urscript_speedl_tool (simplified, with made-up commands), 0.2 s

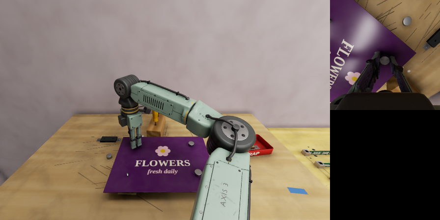R -131 424 502, 0 100 0, -60 0 80, 23. Base. Camera 513, 0 48 88, 100 0 0

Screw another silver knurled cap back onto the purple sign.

speedl(in_tool([0.001, -0.005, 0.001, -0.03, -0.02, 2.08]), a=5)
rq_move(230)
set_base([0.000, 0.000, 0.00])
